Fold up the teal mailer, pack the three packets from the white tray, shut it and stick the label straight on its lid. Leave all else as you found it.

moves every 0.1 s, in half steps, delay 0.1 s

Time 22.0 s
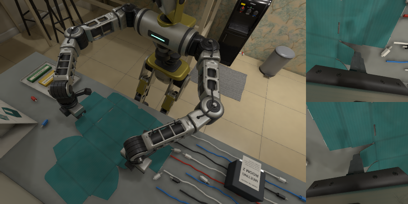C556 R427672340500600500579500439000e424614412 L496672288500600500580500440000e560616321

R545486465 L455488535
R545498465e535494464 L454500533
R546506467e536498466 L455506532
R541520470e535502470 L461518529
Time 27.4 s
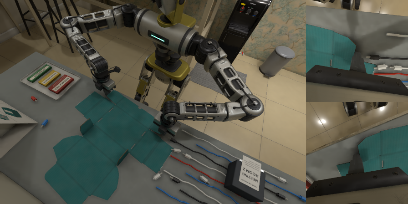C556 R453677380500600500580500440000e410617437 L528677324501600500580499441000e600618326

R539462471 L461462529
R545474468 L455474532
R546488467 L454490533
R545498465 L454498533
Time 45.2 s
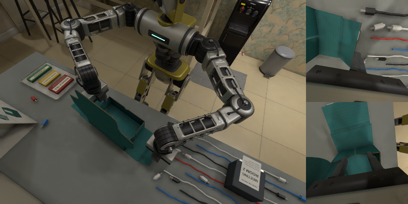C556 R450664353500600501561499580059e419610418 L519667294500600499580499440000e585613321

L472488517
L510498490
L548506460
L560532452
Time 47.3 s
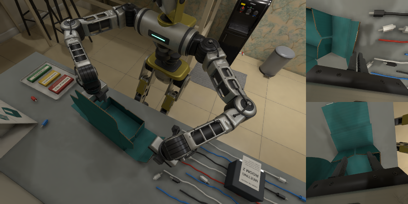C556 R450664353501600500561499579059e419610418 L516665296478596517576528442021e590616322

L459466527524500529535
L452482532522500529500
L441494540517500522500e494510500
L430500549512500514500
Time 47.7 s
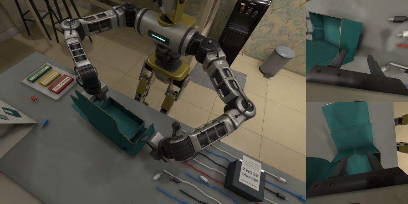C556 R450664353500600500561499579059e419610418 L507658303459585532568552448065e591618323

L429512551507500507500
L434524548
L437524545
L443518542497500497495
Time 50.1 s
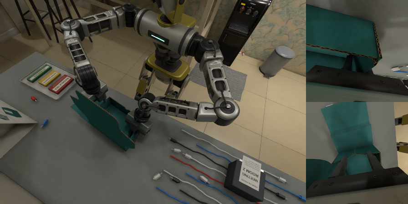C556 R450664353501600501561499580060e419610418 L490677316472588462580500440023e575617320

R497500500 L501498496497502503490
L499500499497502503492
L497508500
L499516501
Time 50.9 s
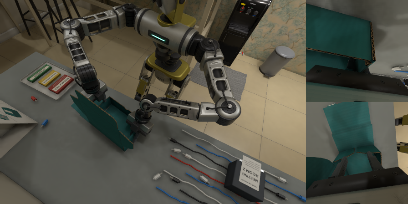C556 R449663353500600500561500579060e419610418 L491677315470587460580500440010e576617320

R499502496500500500500 L501550501
hold
hold
hold
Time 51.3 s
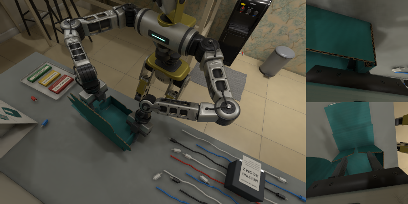C556 R449663353500600500561500579060e419610418 L491678315470587461580500439009e576618320

L501548499
L501550499
R499504496 L501552499
hold
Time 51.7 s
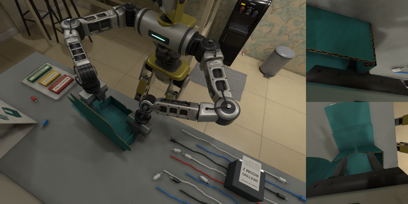C556 R449663353500600500561500579060e419610418 L491679315470587461580500439009e576618320

hold
hold
R486480520500502500500
R474460544500508500500
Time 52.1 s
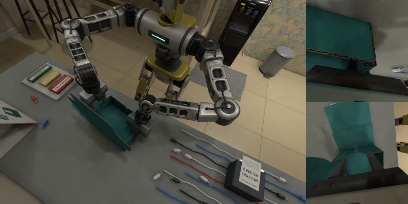C556 R449663353500600500561500579060e419610418 L491679315471588462580500439009e576618320

R462468547500526500500e471476553
R460492536501544499460
R457504530501552499460
R454506530501554499460
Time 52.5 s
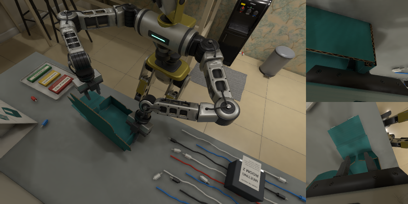C556 R442657363500600499577500563027e414606428 L491679315471588462580500439009e576618320

R454506530501554499480
R454508528503554500500
R452512523503554500500
R451518519501554499500
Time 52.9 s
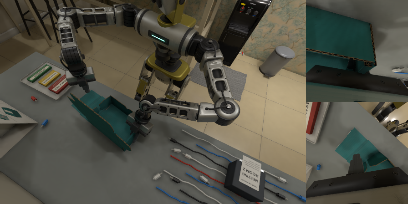C556 R433658370500600500594500533000e410607437 L491679315471588462580500439009e576618320

R449524512500554500500
R449528506501552501500e495502520
R452530504501552501500
R453532502500554500500
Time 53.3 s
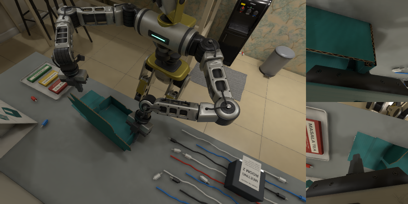C556 R422663374500600500599500488000e408609444 L491679315471588462580500439009e576618320

R458540501500554500500
R462544499501552499500
R473550499501544499500
R484550499500534500500
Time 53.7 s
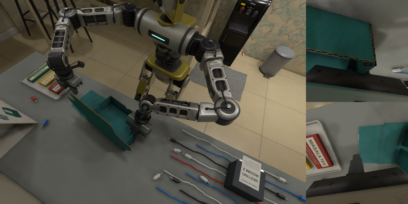C556 R414671375501600500587500451000e408612446 L491679315471588462580500439009e576618320

R491538497501520501500
R494524497501512501500
hold
R499506496
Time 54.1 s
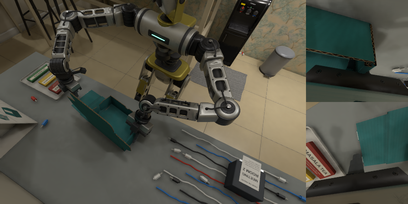C556 R412678375500600500579500439000e408615446 L491679315471588462580500439009e576618320

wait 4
R499504496
hold
hold
R503518497500500497500
R507528498500502497500
R510522493
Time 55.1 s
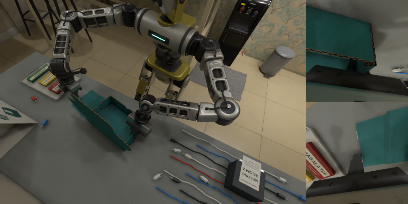C556 R413679375500600500579500439000e408616446 L491679315471588462580500439009e576618320

R513510487
hold
R506502491
R506492491
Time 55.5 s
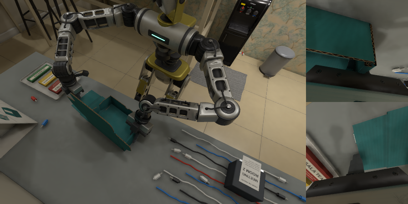C556 R414681375500600500579500438000e409617445 L491679315471588462579500439009e576618320

R507480490
R510468487e499480499
R514460483
R521456478
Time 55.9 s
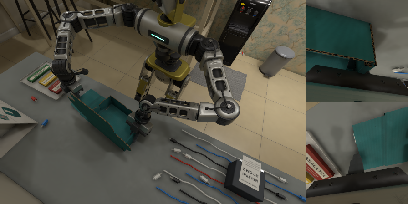C556 R415677374500600500579500438000e408615445 L491679315471588462579500439009e576618320

R529456473
R536458466
R540466464
R538478464
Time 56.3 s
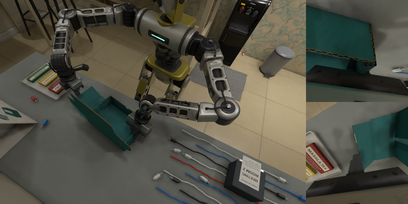C556 R419667371500600501579501438000e409611441 L491679315471588462579500439009e576618320

R524490476
R485498504
R448508533
R438534543
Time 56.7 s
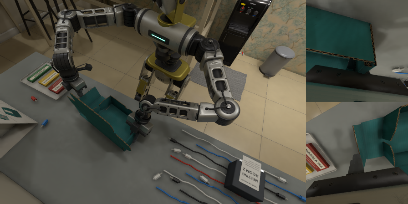C556 R424663367500600500579500439000e410610438 L491679315471588462579500439009e576618320

R451562533e492518540
R473580516e497522520
R490580502
R499552496
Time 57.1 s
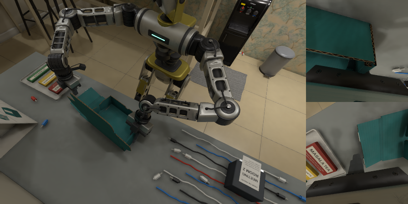C556 R413674375501600500579499439000e408613447 L491679315471588462579500439009e576618320

R499520496
hold
hold
R508492489
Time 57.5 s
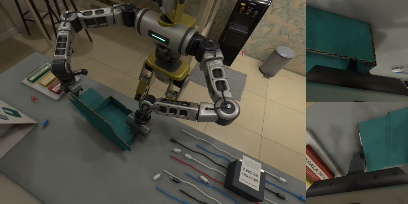C556 R413680376501600500579499439000e408616446 L491679315471588462579500439009e576618320

R520480480
R521472478491500489500
R518466479483500478500
R525452474478500471500
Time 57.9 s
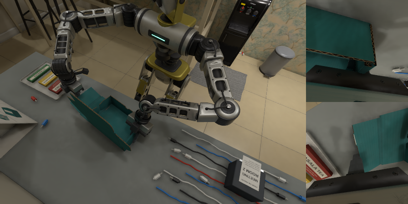C556 R416677373501600499579499439000e408615446 L491679315471588462579500439009e576618320

R533436468477500469530
R535438467477500469500
R533448468477500469540
R536468466480500469535e500506508
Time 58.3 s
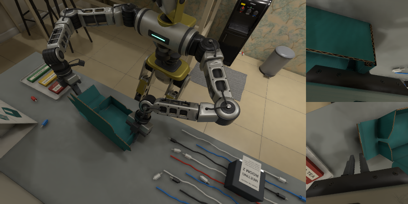C556 R423663368524595481575469442029e408614450 L491679315471588462579500439009e576618320

R543484461478500471500e500508503
R556496451483500478500e503514489
R564502445490500485500
R567514442
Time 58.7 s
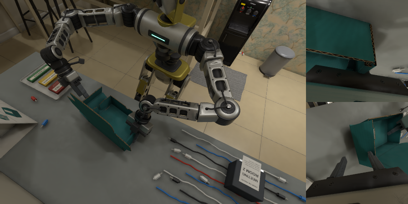C556 R431658362541585468567448448064e408616450 L491679315471588462579500439009e576618320

R563526447
R560524450
R554518453501500501495
R533518468510500513500
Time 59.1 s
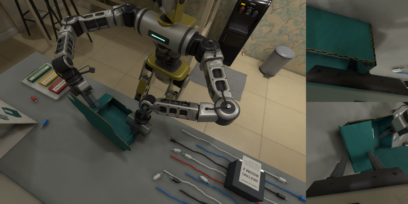C556 R447661349545582465565443449064e410619439 L491679315471588462579500439009e576618320

R511518486519500524496
R503520491523498528500e518464447
R506522491524498529500e522464446
R504526493526500531500e529478442
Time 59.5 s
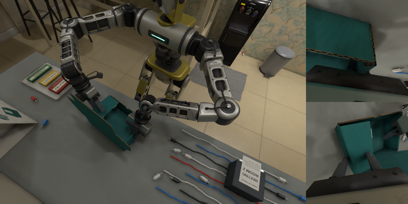C556 R451663346535590473571456445056e413615429 L491679315471588462579500439009e576618320

R504528493523500531500e530484446
R503534494523498528500e533484446
R501540493520500528500e536492449
R500544494506500528500
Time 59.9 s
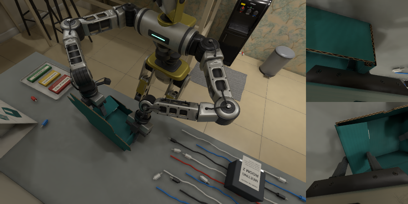C556 R451667346510599492578487439056e420609417 L491679315471588462579500439009e576618320

R501544496488500527500
R501540496476500524500
R499534496472500520500
R494522500472500520500
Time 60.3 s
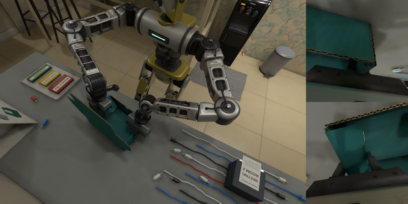C556 R451673346491599490579501439057e422609414 L491679315471588462579500439009e576617320

R489512506472500520490
R483506509472500520490
R483502509473500519475e486494520
R482502510485500513500
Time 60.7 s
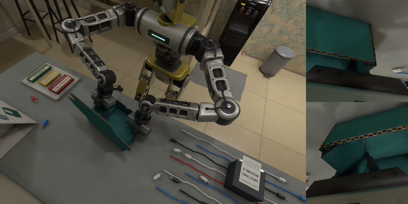C556 R450676347475591467579500439047e419610419 L491679315470588463579500439009e576617320

R489496503
R489498500494498503490
R489498500494498503490
R493500496494496503490
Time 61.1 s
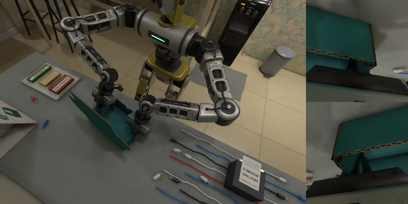C556 R447677349470588463578501438021e417609421 L490679315470588463578501438009e576618320

R496500496497498503490
R498504493
R500512494
R500520494
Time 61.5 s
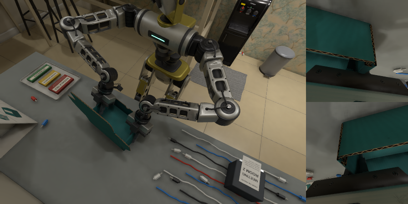C556 R447677350469587462578501438013e417610422 L490679315470588463579501438009e576618320

R500528494499498501496
R500538494
R501548493
R503552494
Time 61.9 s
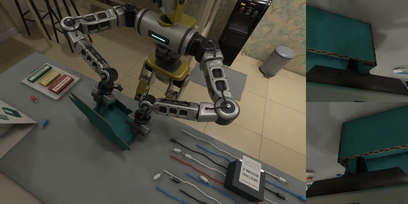C556 R446677350468587461578500437011e417610422 L490679315470588463579500438009e576618320

R503552494
hold
hold
hold
R503550491
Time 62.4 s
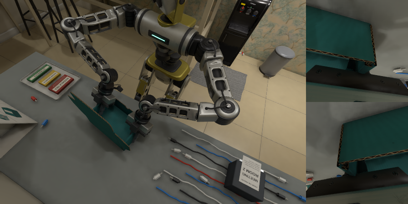C556 R446678350469587462578500437010e417611422 L490679315471588463579500438009e576618320

hold
hold
R503552491
R503554491
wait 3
R503554491
hold
hold
R503556491
hold
hold
R501542493
R500530494
R497526494
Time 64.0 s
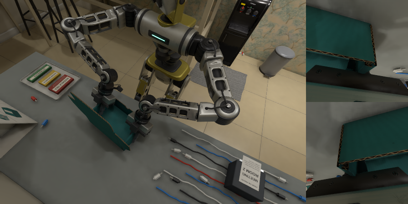C556 R446678350469587462578500437010e417611422 L490679315471588463579500438009e576618320

R496522496
hold
R496524496
R496530496
R496538496
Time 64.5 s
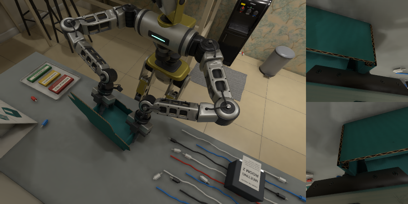C556 R446678350470588463578500437010e417611422 L490679315470588463579501438009e576618320

R496544496
R496548496e503516497
R494550497
hold
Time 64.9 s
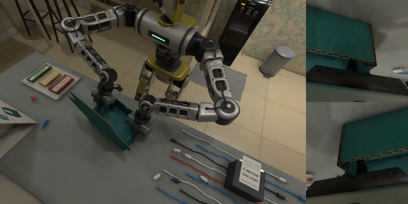C556 R446678350470588462578500437010e417611422 L490679315470588463579501438009e575618320

hold
R494534497
R496520496
R496512496
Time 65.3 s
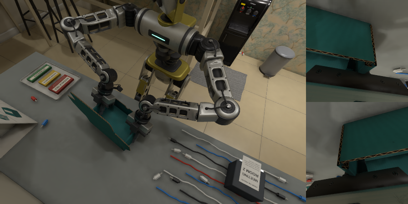C556 R446678350470588463578500437010e417611422 L490679315470588463579500438009e575618320

R496504496496496504495
R496504496496496504495
R497504494496496504495
hold
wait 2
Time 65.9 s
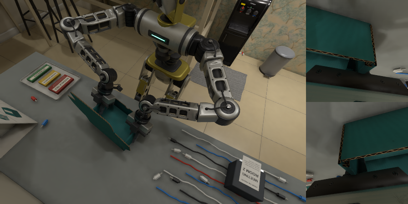C556 R446678350470588463578500438009e417611422 L490679315470588463579500438009e576618320

R497506494
R496514496
R494524497
R493530496
R491536497
R491538497
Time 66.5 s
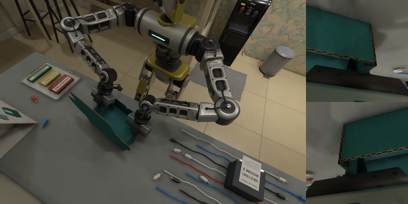C556 R446678350470588463578500438009e417611422 L490679315470588463579501438009e575618320

R491540497496498504508
R490544499
R490548499
R492548500
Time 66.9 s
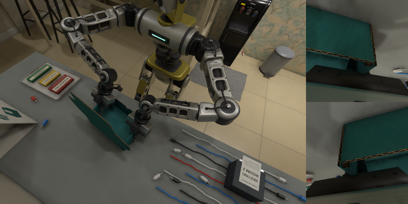C556 R446679350470588462578500438009e416611422 L490679315470588463579501438009e575618320

R490550502
R490552502
hold
hold
R494526497497498503519 L500524494494498503519
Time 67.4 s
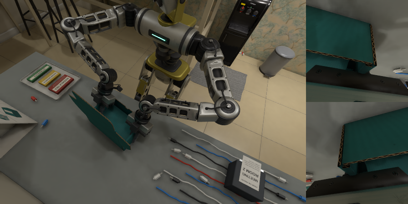C556 R446679350470588462578500438009e416612422 L490679315470588463579501438009e575618320

R497500497e499490501 L500498497
R506472506 L506472506
R514446517 L514448517
R524428529 L523428528494500503500
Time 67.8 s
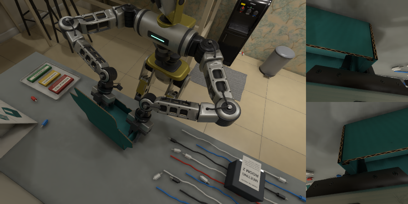C556 R447675351470588462579500438012e416609423 L491675316471588462579500439028e576617320

R526422534 L526422534e520460500
R523416531499498501500e500474508 L523416531e517454500
R515418531501498501540e496452518 L523416522499504501517e523456502
R474452541507498496540e482458553 L525434497500524506500
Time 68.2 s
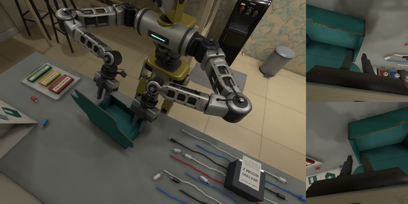C556 R453657358470587460579500439043e415602426 L496658323469587461579500438029e581609320

R430486552514496491523 L531454468499546510500
R410506558520494488500 L532464456499558513500
R407508558517494488500 L532464456500560514500
R407510555517494488500 L532462456500560514500
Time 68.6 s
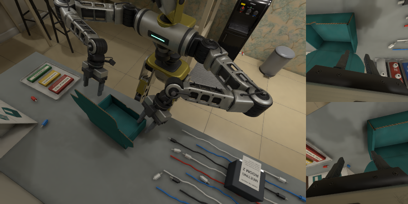C556 R441653367475591467581501442081e410598442 L502648318454584471558504419045e599606325

R406512554518494490500 L526460456499560516500
R403514548518494490500e495510568 L511458455497560517500
R403516545518494490500e499504552 L494456455497560517500
R402516544518494490500 L474456461497560514500
